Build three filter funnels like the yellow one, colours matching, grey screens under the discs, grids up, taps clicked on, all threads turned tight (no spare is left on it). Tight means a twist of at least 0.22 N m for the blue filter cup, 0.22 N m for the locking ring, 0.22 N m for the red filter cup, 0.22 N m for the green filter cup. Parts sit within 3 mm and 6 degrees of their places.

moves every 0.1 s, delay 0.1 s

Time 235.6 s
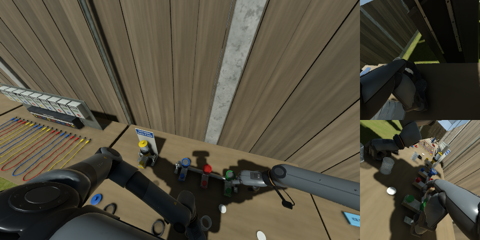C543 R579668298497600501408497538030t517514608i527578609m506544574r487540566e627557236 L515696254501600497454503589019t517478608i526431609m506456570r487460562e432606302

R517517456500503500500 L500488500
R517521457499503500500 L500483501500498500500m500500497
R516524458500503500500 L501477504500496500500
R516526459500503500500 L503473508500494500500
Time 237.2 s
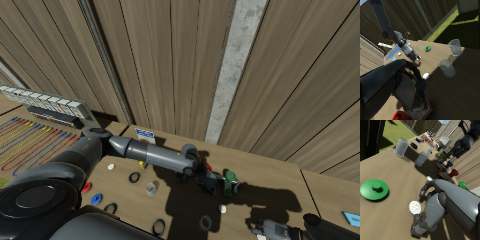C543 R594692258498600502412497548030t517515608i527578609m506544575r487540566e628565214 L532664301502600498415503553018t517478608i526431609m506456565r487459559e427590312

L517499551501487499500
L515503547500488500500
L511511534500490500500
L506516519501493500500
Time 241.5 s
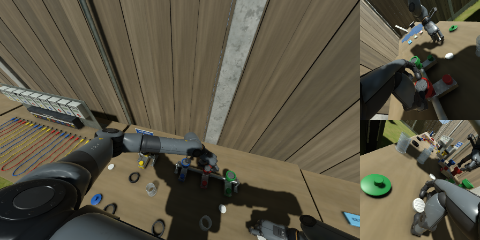C543 R594697258498600502412497547026t517517608i527575609m506544575r487540566e627569214 L541671327502600499405502530019t518478608i526431609m506455565r487458558e436592314

R500499500t500503500i500495500 Lt500502500i500498500
Ri500495500 L500500500500502500500t500503501i500497500
Rt500503500i500495500 L499498500t500505500i500495500m500500502r500500501
Rt500499499i500499499 L496488500t500508501i501493500m500501505r500501505
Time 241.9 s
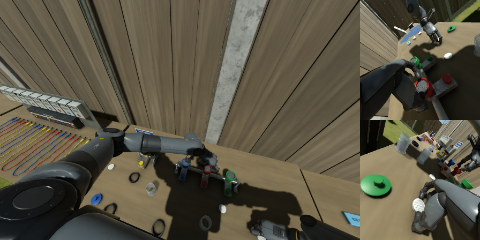C543 R594697258498600502412497547020t517521608i526570609m506544575r487540566e627569214 L541671327502600499406502533022t518480608i526429609m506455565r487458558e437592314

Rt500501499i500498499m500500499r500500499 L490480499500499500500t500505500m500500506r500501505
Rt500502498i500497498m500500497r500500497 L473482497500498500500t500502500m500500506r500501505
Rt500504499i499496499 L455491494500497500500t500499499m500500505r500501504
Rm500500497r500500497 L446498493500496500500r500501503
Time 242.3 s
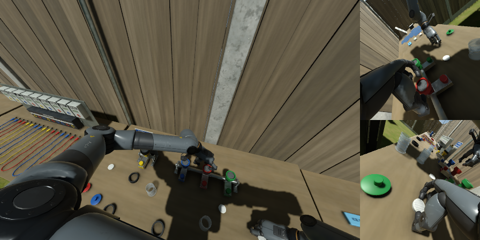C543 R594697258497600502412497547019t517521607i526569608m506544573r487540564e626569213 L532664326502600500405502531031t517486608i527423609m506456572r487459564e429589314

Rm500500497r500500497 L444502493500495500500r500500502
R500498500i500496499m500500497r500500497 L445504493500496500500m500500501
R500494500m500500497r500500497 L445505493499496500500r500500501e460479480
R500489500 L445505494499496501500e464476480
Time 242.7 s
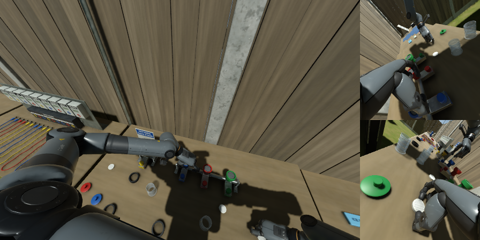C543 R594696258498600502412497548018t517522608i526569609m506544569r487540561e627569213 L509665324503600500403503525030t518485608i527422609m506456575r487460566e410583306

R500485501m500500497r500501498 L445505493500496501500e467476478
R498480505500499500500 L445505493500496500500e470475477
R496477510499498500500 L445505494500495500500e474474477
R493477518499497500500m500501499r500501499 L445505495500495501500e478473478
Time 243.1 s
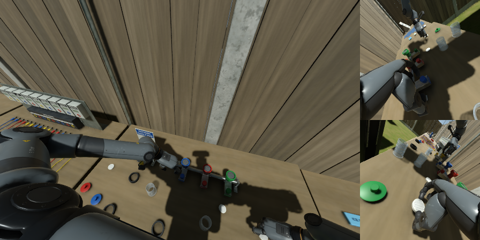C543 R594688259498600502412497547018t517522608i526569609m506544566r487541558e628563213 L485667321503600500402503518030t518485608i527422609m506456575r487460567e395572297

R491478526500497500500 L445506497500496501500
R488479534500497500500 L445507500500496500500
R485480540500496500500 L445508504500496500500
R483480544500496500500 L445510507499496501500
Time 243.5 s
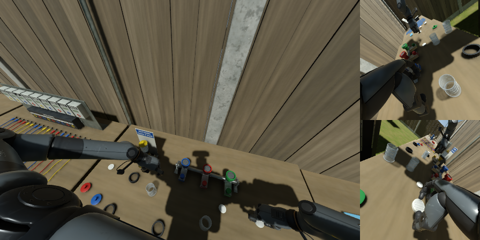C543 R589679271498600501410497543018t517522608i526569609m506545565r487542558e628558217 L462670320503600501401503512030t518485608i527422609m506456575r487460567e386562288

R482481545500496500500e499501528 L446511510499496501500
R482482546500496500500e498502530 L446512512500496501500
R482482547500496500500e497502530 L447513514500496500500
R482482546500496500500 L449513516500496500500
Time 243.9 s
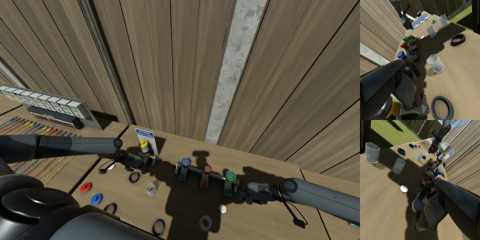C543 R582671290498600500407498537018t517522608i526569609m506545565r487542558e628558228 L439675324503600500400503505030t518485608i527422609m506456575r487460567e383558282

R482483547501496500500 L449513517500496500500
R482486545500497500500 L449514516500496501500
R484490543500497500500 L448514516500495501500e502516501
R488501531500497500500 L448514517500495501500e504520503
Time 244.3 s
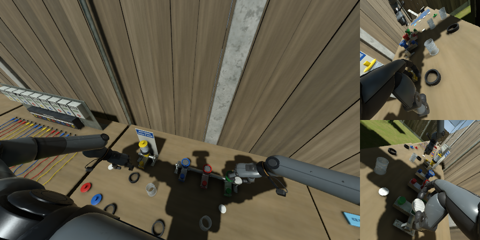C543 R574665310498600500405498532018t517522608i526569609m506545565r487542558e625561241 L417681331503600500400503499030t518485608i527422609m506456575r487460567e383564280

R493510519 L449513518500496500500e507524506
R497509508501499500500 L451514516500496500500e510530507
L453514515501496501500e513534506
L463515510500496501500
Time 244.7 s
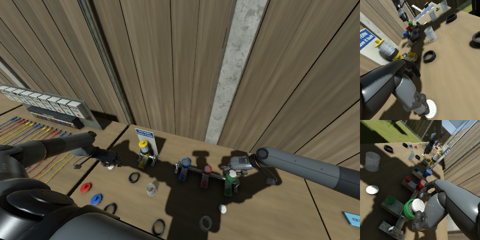C543 R571667317498600500404498529018t517522608i526569609m506545565r487542558e622566248 L396687339504600500400504493030t518485608i527422609m506456575r487460567e386574282

L474515506500497501500
R500501499 L487510504
hold
hold
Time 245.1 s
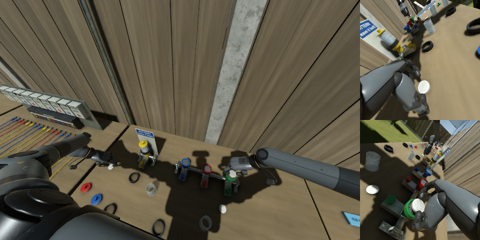C543 R572668317498600501404498529018t517522608i526569609m506545565r487542558e622566249 L387692341503600500401503490030t518485608i527422609m506456575r487460567e393586286

hold
hold
hold
R500501501
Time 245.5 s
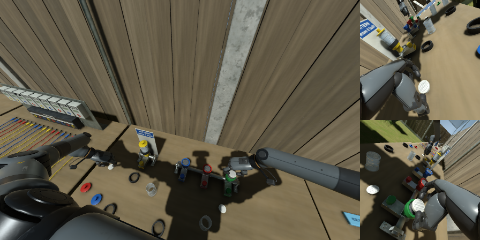C543 R571668317498600501404497529018t517522608i526569609m506545565r487542558e622566249 L386692342503600501401503490030t518485608i527422609m506456575r487460567e392586286

R499503501
R499505500
R500506500
R500506500
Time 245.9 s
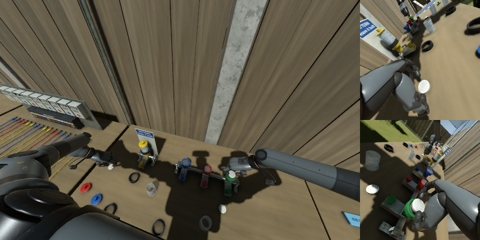C543 R571669317498600501404497529018t517522608i526569609m506545565r487542558e622567249 L386692342503600500401503490030t518485608i527422609m506456575r487460567e392586286

R500505500
R500505500
R500504500
R500503500
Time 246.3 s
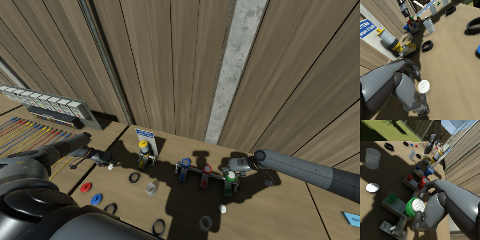C543 R571672318498600501404497529018t517522608i526569609m506545565r487542558e621568250 L386692342503600500401503490030t518485608i527422609m506456575r487460567e392586286

R500503500
R500504499
R500500500
hold
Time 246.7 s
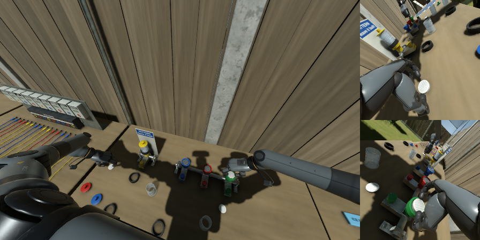C543 R571672318498600501404497529018t517522608i526569609m506545565r487542558e621569250 L387692342503600501401503490030t518485608i527422609m506456575r487460567e393586287

hold
hold
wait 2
R500500499 L500501500
L501503500
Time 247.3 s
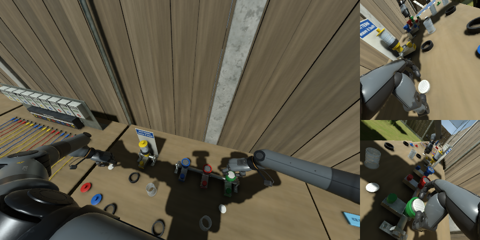C543 R571672318498600501404498529018t517522608i526569609m506545565r487542558e621569250 L386692342503600501401503490030t518485608i527422609m506456575r487460567e392586286

L503505500
L503505500
L501505500
L500505500
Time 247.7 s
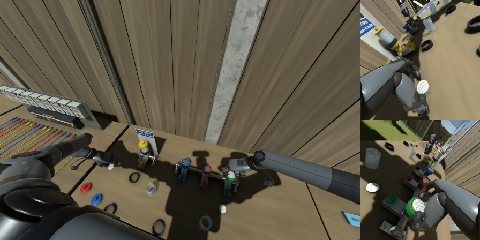C543 R571672318498600501404498529018t517522608i526569609m506545565r487542558e621569250 L387694342503600501401503490030t518485608i527422609m506456575r487460567e393587287

Rt502502499i500495498 L500506499
L500506500
L501506500
L501504500
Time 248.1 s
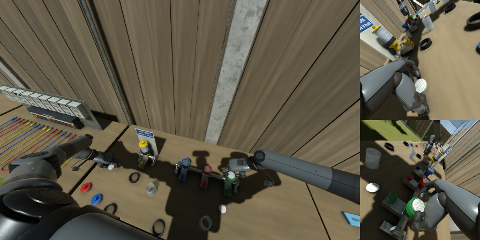C543 R571672318498600501404498529018t518522608i526569609m506545565r487542558e621569250 L387696342503600500401503490030t518485608i527422609m506456575r487460567e396590288

L500503499
L500503500
L500500500
hold
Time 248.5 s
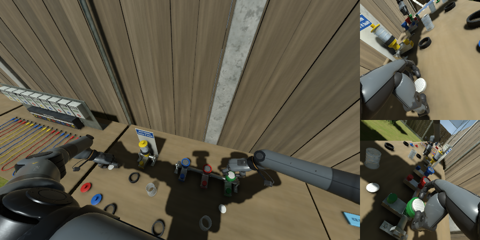C543 R571672318498600501404498529018t518522608i526569609m506545565r487542558e621569250 L387697342503600501401503490029t518485608i527422609m506456575r487460567e397591289

hold
hold
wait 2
Rt500502499 Lt499500500i500501500
R500500500500501500500t500501500i500498499 L500499500t500495500i500505500
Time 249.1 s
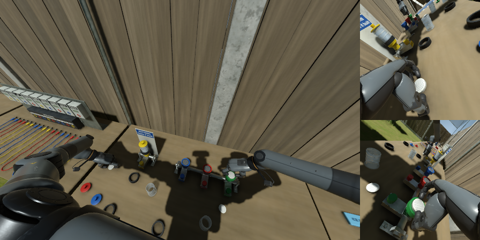C543 R571672318498600501404498529018t518522608i526569609m506545565r487542558e621569250 L387697342503600501401503490029t518485608i527422609m506456575r487460567e397591289

Rt500499500i500501500
R500500500500502500500 Li499505500
Rt500498500i500502500 L500499500t500497500i500505500
R500500500500502500500t500495500i501506500m500499503r500499503 Li500505500
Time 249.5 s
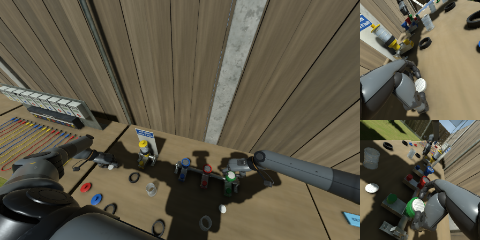C543 R571672317498600501405498531020t518521608i526570609m506545565r487542558e621568249 L387697341503600501401503490022t518480608i526428609m506456575r487460567e397591288

R500498499t500494500i501508500m500499505r500499505 Lt500497500i500505500
R498492496t499495500m500500506r500499506 Lt500501499i500501499
R495487490500499500500m500500506r500499505 Lt500498499i500502499m500500498r500500498
R490492478500497500500r500500504 Li500502498m500500497r500500497
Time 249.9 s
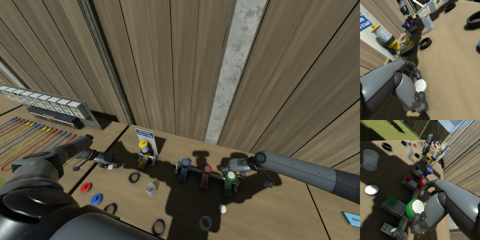C543 R570670316498600501405498533029t518515608i527578609m506544571r487540563e622567249 L387697341503600500401503490020t517480608i526431609m506456575r487460567e397591288

R485501466500494500500m500500503 Lt501496499i500504499m500500497
R482511460500493500500e504498490 Lm500500497r500500497
R482518461500493500500e502501494 Lt500497499m500500497r500500497
R484526464500492500500e499510498 L500498500m500500497r500500497
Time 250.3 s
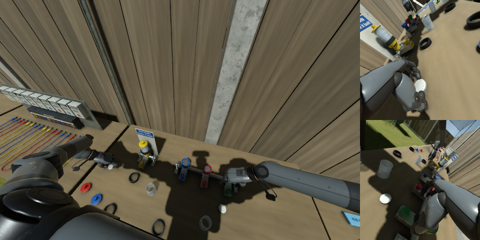C543 R564671302498600501403498524030t517515608i527578609m506544575r487541566e624564244 L387697342503600501401503490019t518478608i526431609m506456571r487460563e397591289

R485531467500492500500e497517500 L500494500m500500497r500500497
R486533470500493501500e496518502 L503490500
R488532474500494501500e495519503 L507487498i500505498m500500497r500499498
R492528481500495500500 L515486495500501500500
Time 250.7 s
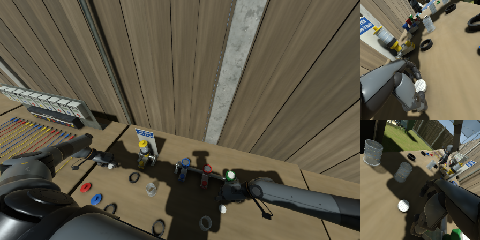C543 R558684288497600500401497514030t517515608i527578609m506544575r487541566e623570244 L388694341503600501401503490018t517478608i526431609m506456567r487460559e394588286

R495522488500496500500 L524486492500503500500
R498512495 L532486490500504500500
R500504499 L538485488500504499500
L544483486499504499500
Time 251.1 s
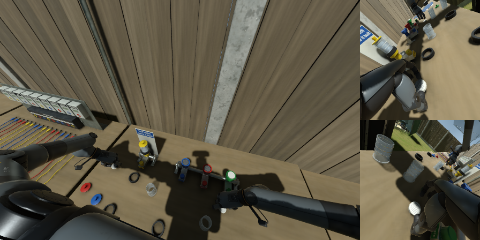C543 R556692284497600500400497509030t517515608i527578609m506544575r487541566e621576245 L399688338502600501400502494018t517478608i526431609m506456565r487459559e386577281

L548481484499504499500e493470498
L550480483500505500500
L551480483500505500500
L553481485500505499500
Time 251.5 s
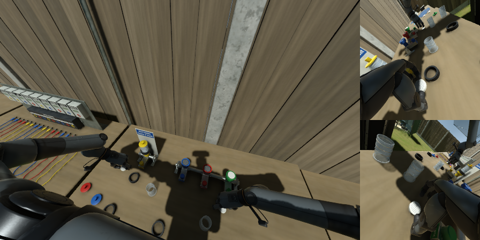C543 R556692284497600500400497509030t517515608i527578609m506544575r487541566e621577245 L419680331502600500400502500018t517478608i526431609m506456565r487459559e383565280

L554482487499505499500
L555484490499505499500
L555484495500505499500
R500500500 L556486499500505499500
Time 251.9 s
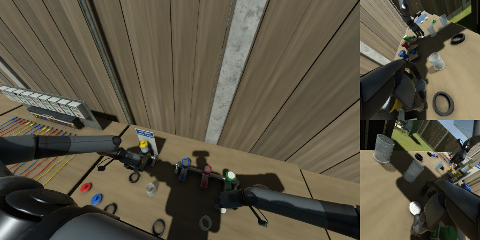C543 R556692284497600500400497509030t517515608i527578609m506544575r487541566e621577245 L442672326502600500400502507018t517478608i526431609m506456565r487459559e383560281

L556488503500505499500e510510518
L556490507500505499500
L556491510500505499500
L555493511499505499500
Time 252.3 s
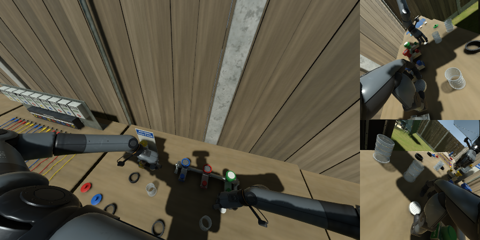C543 R556692284497600500400497509030t517515608i527578609m506544575r487541566e621577245 L466668328503600500401503515018t517478608i526431609m506456565r487459559e387564288

L555492512500505500500
L555492512500505500500
L555493512500505500500
L554496512500505499500
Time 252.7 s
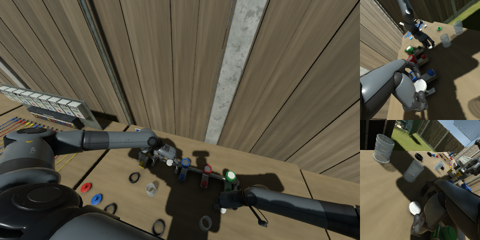C543 R556692284497600500400497509030t517515608i527578609m506544575r487541566e621577245 L489664333502600499403503522018t517478608i526431609m506456565r487459559e397574298

L551500511500504499500e536518524
L537508508500503500500
L522514505501502500500
L509511501
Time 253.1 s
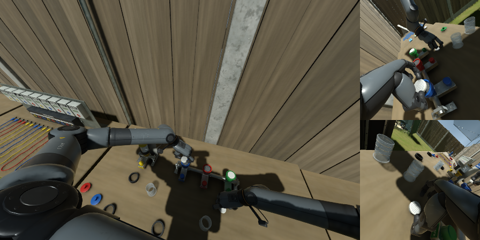C543 R556692284497600500400497509030t517515608i527578609m506544575r487541566e621576244 L508665337502600498404502528018t517478608i526431609m506456565r487459559e411582308

hold
hold
L499500500t502498499r500499499
hold
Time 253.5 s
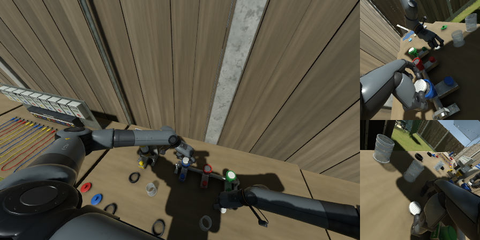C543 R556692284497600500400497509030t517515608i527578609m506544575r487541566e621576245 L510667337503600499404503528018t517478608i526431609m506456565r487459558e414584309

L500502500
L499504498
L498505497
L499505498
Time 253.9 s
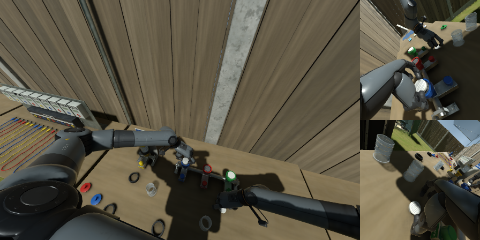C543 R556692284497600500400497509030t517515608i527578609m506544575r487541566e621576244 L509669337503600499404503528019t518478608i526431609m506456565r487458558e413585308

L500506500
L500505500
L500504500
L499504500
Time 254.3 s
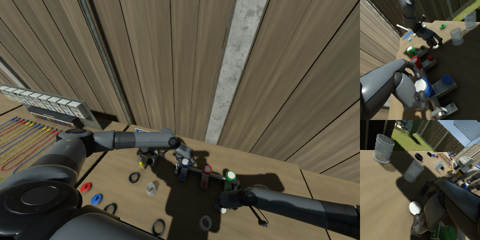C543 R556692284497600500400497509030t517515608i527578609m506544575r487541566e621576245 L509671336503600499404503529019t518478608i526431609m506456565r487458558e414586308

L499505500t500499499
L500500500m500500501r500500501
L499499500
Lt500498500
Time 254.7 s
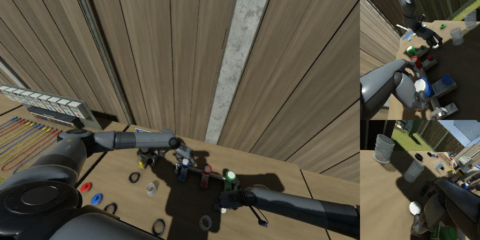C543 R556692284497600500400497509030t517515608i527578609m506544575r487541566e621576245 L509671337503600499404503529019t518478607i526431609m506456566r487458558e414586308

hold
hold
hold
L499501500500501500500t500499499i500503499
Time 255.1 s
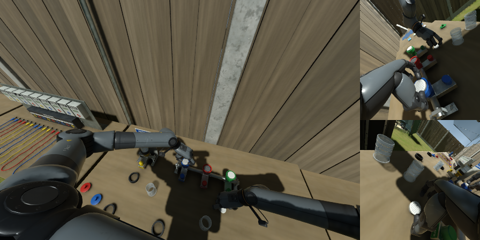C543 R556692284497600500400497509030t517515608i527578609m506544575r487541566e621576245 L509671337503600499404503528019t518478608i526431609m506456566r487458559e414586308

L499501500500502500500t500499500i500501500
L499500500500502500500t500501500i500499500
L499500500500502500500t500502500i500499500
L500500500500502500500t500503500i500498500
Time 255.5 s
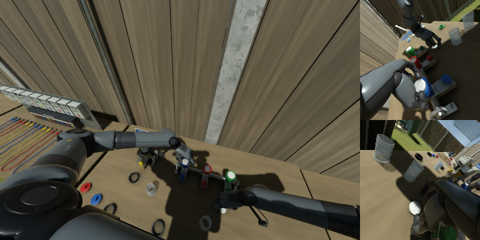C543 R556692284497600500400497509030t517515608i527578609m506544575r487541566e621576245 L509671336503600499405503531019t518478608i526430609m506456566r487458559e414586308

L500498500500502500500t500503500i500498500
L500490500t500506501i500494500m500500501r500500501
L501482500t500508503i501491503m500500505r500501504
L501477500t500506503m500500506r500501505
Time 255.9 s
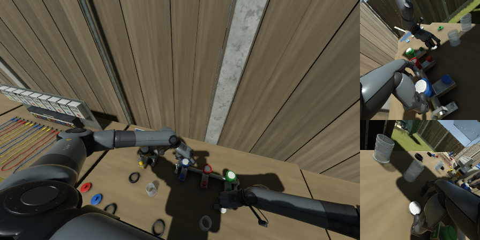C543 R556692284497600500400497509030t517515608i527578609m506544575r487541566e621576244 L509668336503600499406503533027t518484608i527425609m506456567r487458559e414586308

L500478499m500500506r500501505
L500486500r500501504
L500495500m500500502r500501503
hold
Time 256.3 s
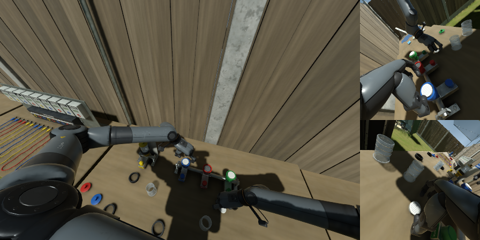C543 R556692284497600500400497509030t517515608i527578609m506544575r487541566e621576245 L509661337502600499405503533034t517488611i527420612m506456574r487459565e412582309

L500500500m500500501
hold
Lt500502503i500497505m500500505r500500501
Lt499508509i501489511m500497521r500502513
Lt499517511i502480511m500476541r500489538
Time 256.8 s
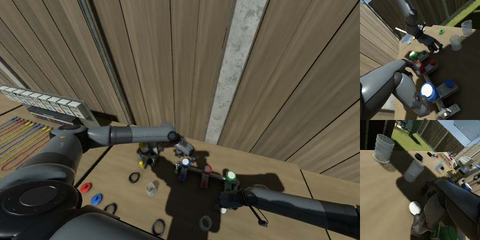C543 R556692284497600500400497509030t517515608i527578609m506544575r487541566e621576245 L509661336502600499405503533035t517489612i527418613m506456576r487460567e412582309

Lt500520507i501483506m500445542r497454552
Lt500516502m500448526r495436539
Li500496500m500463508r495446515
Li500496499m500482500r498477500
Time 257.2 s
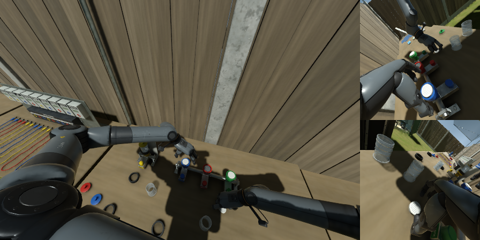C543 R556692284497600500400497509030t517515608i527578609m506544575r487541566e621576245 L509661336502600499406503533089t517509622i529397624m506411624r485421622e412582309

Lr499490498
hold
R500502500 Lm500499500
R501504500
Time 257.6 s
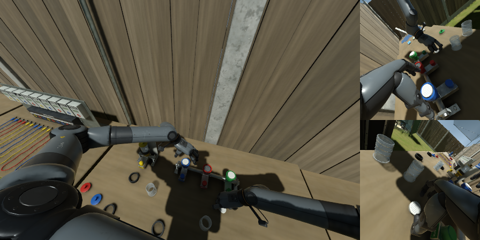C543 R556692284497600500400497509030t517515608i527578609m506544575r487541566e621576245 L509661336502600499406503533096t516513622i529394623m506393624r482394621e412582309

R501506500
R500506500
R499505500
R500505500
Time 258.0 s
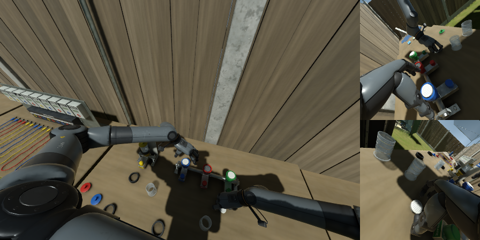C543 R556694284497600500400497509030t517515608i527578609m506544575r487541566e620578245 L509661336502600499406503533096t516513622i529394623m506393625r482393621e412582309

R500506500
R500506500
R500504500
R500503500
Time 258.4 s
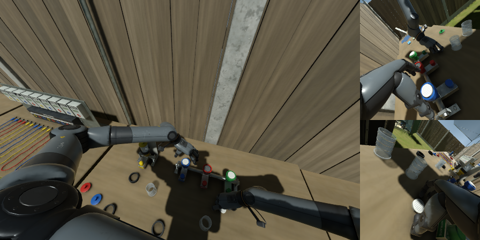C543 R556697284497600500400497509030t517515608i527578609m506544575r487541566e620580245 L509661336502600499406503533096t516513622i529394623m506393625r482393621e412582309

R500503500
R500500500
hold
hold
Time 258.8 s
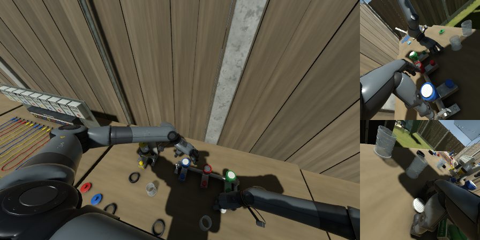C543 R556697284497600500400497509030t517515608i527578609m506544575r487541566e620581245 L509661337502600499406503533096t516513622i529394623m506393625r482393621e412582309

hold
hold
hold
hold
R500499499t500502500i500498500 L488502492500501500500t500492502i499507502m500502500r500502500
